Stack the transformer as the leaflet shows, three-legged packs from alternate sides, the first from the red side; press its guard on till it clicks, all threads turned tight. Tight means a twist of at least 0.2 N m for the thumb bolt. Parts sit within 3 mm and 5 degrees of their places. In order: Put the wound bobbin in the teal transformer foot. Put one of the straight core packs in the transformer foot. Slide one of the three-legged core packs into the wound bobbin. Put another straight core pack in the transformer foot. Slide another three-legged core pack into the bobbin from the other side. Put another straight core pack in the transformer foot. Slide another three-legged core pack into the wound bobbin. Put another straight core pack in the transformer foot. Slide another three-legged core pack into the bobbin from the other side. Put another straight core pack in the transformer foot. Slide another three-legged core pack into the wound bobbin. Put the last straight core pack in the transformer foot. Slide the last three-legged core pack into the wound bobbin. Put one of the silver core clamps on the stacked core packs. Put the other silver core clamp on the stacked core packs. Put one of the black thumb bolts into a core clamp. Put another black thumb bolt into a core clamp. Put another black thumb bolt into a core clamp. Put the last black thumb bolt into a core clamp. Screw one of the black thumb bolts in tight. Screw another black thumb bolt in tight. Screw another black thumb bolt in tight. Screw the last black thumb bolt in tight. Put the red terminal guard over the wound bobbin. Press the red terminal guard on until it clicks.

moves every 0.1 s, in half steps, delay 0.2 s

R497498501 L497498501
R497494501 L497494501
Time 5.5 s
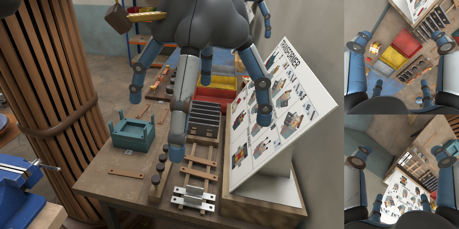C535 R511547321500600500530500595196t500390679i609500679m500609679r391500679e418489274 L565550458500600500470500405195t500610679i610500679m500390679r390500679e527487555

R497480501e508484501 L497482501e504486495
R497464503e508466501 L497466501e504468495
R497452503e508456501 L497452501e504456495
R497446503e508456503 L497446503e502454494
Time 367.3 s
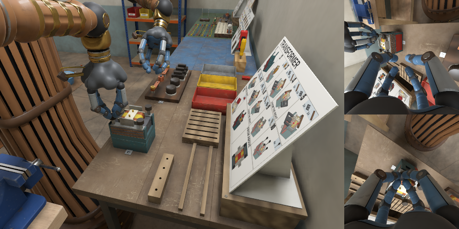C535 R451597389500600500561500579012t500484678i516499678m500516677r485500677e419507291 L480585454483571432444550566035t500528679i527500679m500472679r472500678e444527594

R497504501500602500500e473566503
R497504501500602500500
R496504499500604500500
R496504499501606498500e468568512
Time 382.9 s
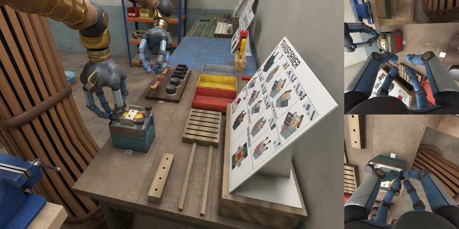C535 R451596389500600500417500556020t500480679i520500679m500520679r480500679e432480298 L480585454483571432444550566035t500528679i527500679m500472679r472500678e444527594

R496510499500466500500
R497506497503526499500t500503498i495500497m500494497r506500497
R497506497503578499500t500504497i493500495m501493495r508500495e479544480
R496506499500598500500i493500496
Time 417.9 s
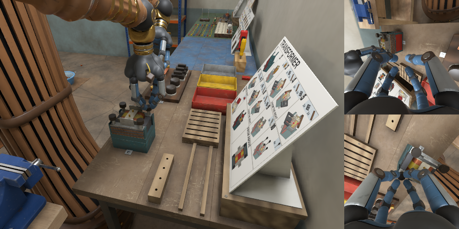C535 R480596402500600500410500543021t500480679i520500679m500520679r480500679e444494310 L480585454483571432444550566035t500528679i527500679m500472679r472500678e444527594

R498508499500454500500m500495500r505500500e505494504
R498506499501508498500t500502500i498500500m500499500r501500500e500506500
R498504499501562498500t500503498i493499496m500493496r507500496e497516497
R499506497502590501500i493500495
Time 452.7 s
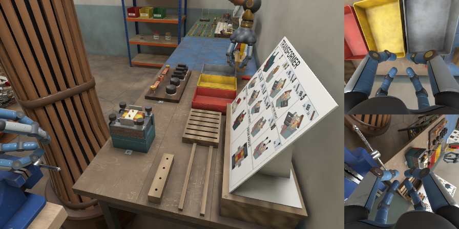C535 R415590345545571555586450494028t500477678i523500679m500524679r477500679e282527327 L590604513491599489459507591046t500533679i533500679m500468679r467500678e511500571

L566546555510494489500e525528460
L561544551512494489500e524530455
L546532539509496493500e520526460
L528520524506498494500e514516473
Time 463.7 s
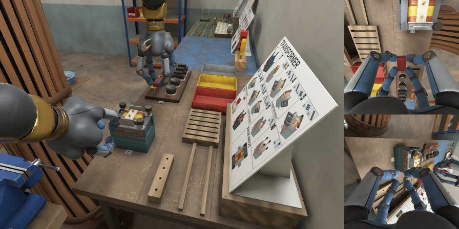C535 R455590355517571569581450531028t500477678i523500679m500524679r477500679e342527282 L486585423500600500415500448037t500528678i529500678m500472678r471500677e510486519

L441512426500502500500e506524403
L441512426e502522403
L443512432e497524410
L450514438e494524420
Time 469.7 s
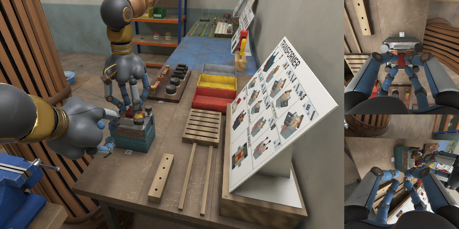C535 R455590354517570569581450531028t500477678i523500679m500524679r477500679e342527282 L466594396500600500414500449032t500524679i526500679m500472679r473500679e511496486

Lt500494500i494500500m500505500r505500500
Lt500494500i494500500m500505500r506500500
Lt500494500i493500500m500505500r506500500
Lt500494499i493500499m500505499r506500499
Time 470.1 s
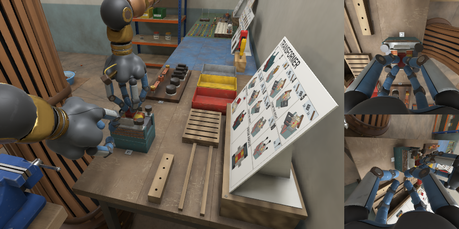C535 R455590354517570569581450531028t500477678i523500679m500524679r477500679e342527282 L466594396500600500414500449019t500516679i519500680m500477679r478500679e511496486

Lt500494499i493500499m500506499r506500499
Lt500495500i493500499m500505500r506500500
Li493501499m500504500
Lm500505500r506501499
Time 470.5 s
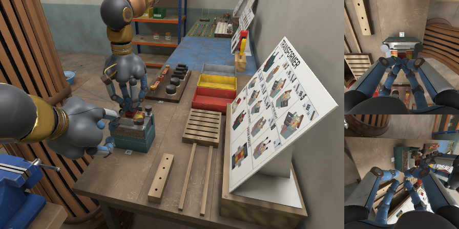C535 R455590354517570569581450531028t500477678i523500679m500524679r477500679e342527282 L466594396500600500414500449007t500510679i513499680m500483679r485500679e511496486

L499500502m500506500r508501499
L499504502t500497498
L497508503m500507499
L497514503t500494497i491501496m500505497r507500496
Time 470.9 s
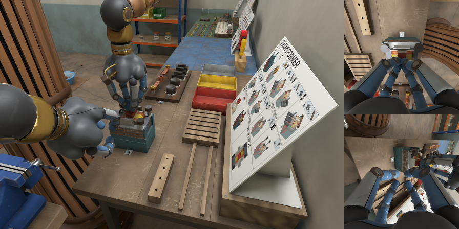C535 R455590354517570569581450531028t500477678i523500679m500524679r477500679e342527282 L466594396500600500414500449003t500509681i512499682m500487680r487500681e511496485

L497520503499500502500i491500495m500506496r507500495e499510497
L497526503m500505496
L497526503t500495496m500506496
Lt500495496i491501495m500507496r509501495
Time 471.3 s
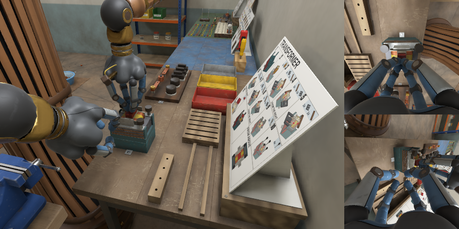C535 R455590355517571569581450531028t500477678i523500679m500524679r477500679e342527282 L466595395500600500414500449001t500509681i511499681m500488680r488499681e511497485

L498520506i491501496r509501496
L498512506r508500496
L496504505
L496498505t500495497i492500496
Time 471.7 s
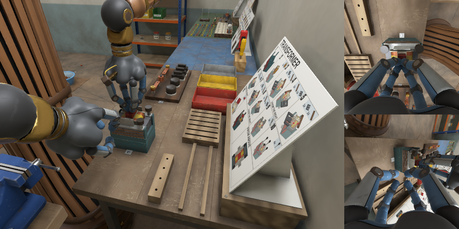C535 R455590354517570569581450531028t500477678i523500679m500524679r477500679e343527282 L466595395500600499414500449001t500509679i511498680m499488680r488499680e511497486

L496496505t500498498i495500497m500504497r505500497
Lt500510500i507500499m500493499r493500499
Lt500524502i521499500m500480500r479499501
Lt500523500i527499502m500478500r475499501
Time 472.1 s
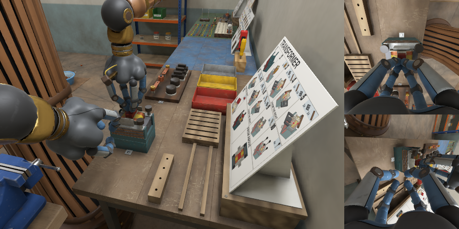C535 R455590354517570569581450531028t500477678i523500679m500524679r477500679e342527282 L465595396500600500414500449003t500510679i512499681m499488679r488499680e511497486

L499498502t500517499i519500500r482500500
Lr492501499
Lt500502499i502501498
Li500501499r500500499
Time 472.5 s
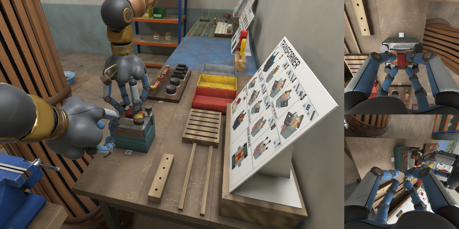C535 R455590354517571569581450531028t500477678i523500679m500524679r477500679e342527282 L465594396500600500414500449045t500533679i534498681m499468679r466499680e511497486

L499504504
L499512504r501500500
L499518504t500499500i499501500m501501500r501501500
L499518502
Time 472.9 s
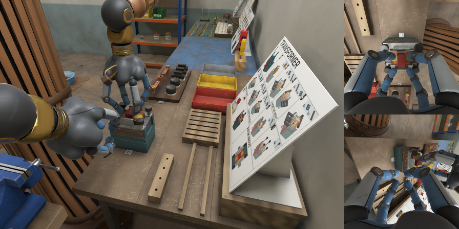C535 R455590354517570569581450531028t500477678i523500679m500524679r477500679e342527282 L465596396500600500414500449050t500535679i535499679m499465679r465499679e511498486

L499512502e498504493
hold
hold
Lt500498500i497500500m500503500r503500500
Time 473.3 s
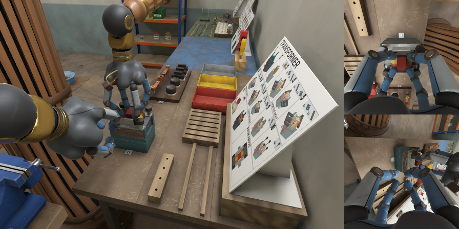C535 R455590354517570569581450531028t500477678i523500679m500524679r477500679e342527282 L465599396500600500414500449049t500534678i534500679m500466679r466500679e510499485

Lt500496500i494500500m500505500r505500500
Lt500496500m500505500r505500500
Lt500496501i494500500m500505500r505500500
Lt500498500i499500499m500501499r501500499
Lt500498498i494500497m500505497r505500497
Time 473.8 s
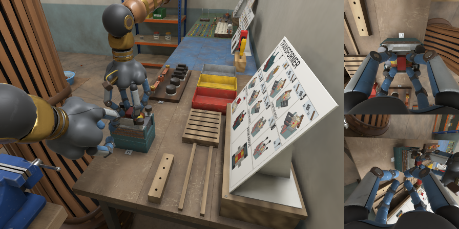C535 R455590354517571569581450531028t500477678i523500679m500524679r477500679e342527282 L465599396500600500414500449041t500531679i531500680m500470680r470500679e510499485

Lt500495497i490500495m500510496r509499496
Lt500493497i486501494m499513495r512499495
Lt500493497
Li488501495m499510495
Li489502495
Lm498510495
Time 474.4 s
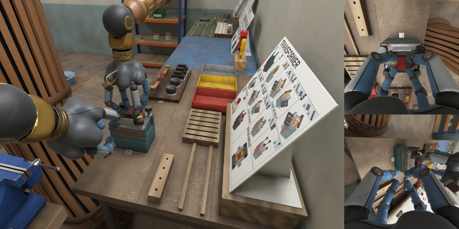C535 R455590354517570569581450531028t500477678i523500679m500524679r477500679e342527282 L465599396500600500414500449037t500529678i528499679m501472678r472501678e510499485

L497494501
hold
L497492501
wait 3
Li489504495r510497495
hold
hold
R493492483t500494500i506500500m500506500r493500500 L499496504t500497499i494502498m499505498r505499498
R488486462t500488500i512500500m500512500r488500500 L499498504t500499500i500499500m500501500r500501500
R482480443t500484500i517500500m500516500r483500500 Lt500501500i501500500m500499500r499500500
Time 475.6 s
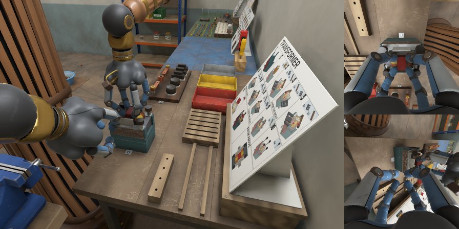C535 R455590354517570569581450531028t500476678i523500679m500524679r477500679e342527282 L465599396500600500414500449037t500529678i528499679m501472678r472501678e510499485

R479478433t500482500i519500500m500518500r482500500e477480498 Lt500502500i501500500m500498500r498500500
R482482447t500482500i519500500m500519500r481500500e484480497 Lt500502499i502501499m500498499
R490490467t500485500i516500500m500516500r484500500 L499496502t500503499i502501499m500498499r497499499
R496496488498500499500 L499480504t500505500i507501499m499494500r494499500
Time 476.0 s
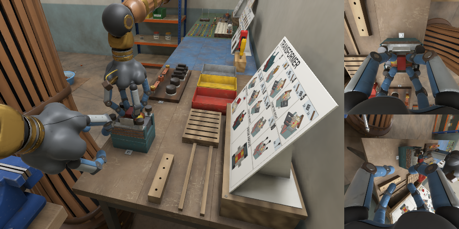C535 R451586339517570569581450531071t500454678i545500679m500544678r456500679e335523282 L465598395500600500414500449042t500531678i531499679m501469679r470501678e510499485

R498496499 L499460508498500499500t500503501i505501500m499496501r496499501
L503452527491500501500t500507501i508500501m499492501r492499501e507476547
L511458548483500505500t500511500i511500500m500488500r488500500e508474592
L517474567478500507500t500516500i515500500m500484500r484500500e503476620
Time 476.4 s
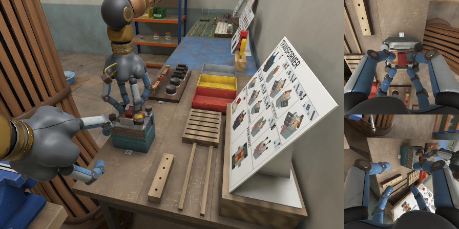C535 R451585337518571568581450531090t500445678i555500679m500554678r446500679e335522282 L465593396500600498414499449051t500535678i536500678m501465679r465500679e511496487

L518490576474500508500t500514500i515500500m500485500r485500500e492494643
L517496578474500508500e480512654
L518496576474500508500t500504500e466520653
L516496571474500508500e454524658
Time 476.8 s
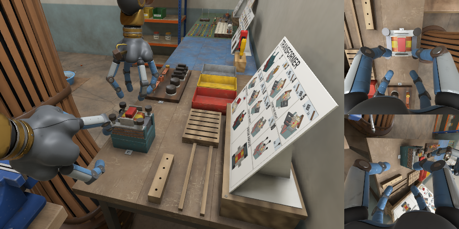C535 R451585338518571568581450531090t500445678i555500679m500555678r445500679e335522282 L470588412495598479414485451086t500553679i553500679m500447679r447500679e509493521

L516496571474500508500e441518651
L517498574475500506500e430512647
L518498576475500506500e418510639
L517498578474500508500e407506633
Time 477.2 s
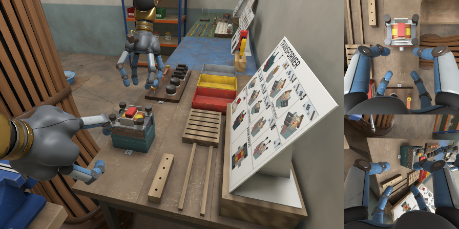C535 R451585338518571568581450531090t500445678i555500679m500555678r445500679e335522282 L473587425490592462415472455089t500555679i555500679m500446679r446500679e501496547

L519498579471498509500e398500621
L520498577471498509500
L520498577472500507500
L514498564477502505500
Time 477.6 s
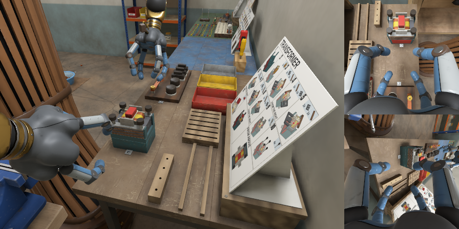C535 R451585338518571568581450531090t500445678i555500679m500555678r445500679e335522282 L477586444485580441418457462089t500555679i555500679m500446679r446500679e474497583

L510500546483500505500
L504500525490500503500
hold
hold
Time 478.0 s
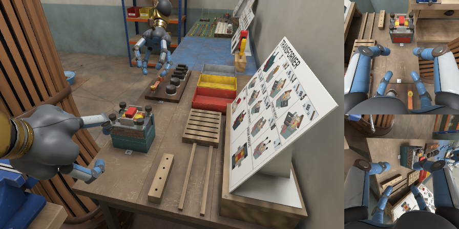C535 R451585338518571568581450531090t500445678i555500679m500555678r445500679e335522282 L480585454483571431419450468089t500555679i555500679m500446679r446500679e458502594

hold
hold
hold
hold
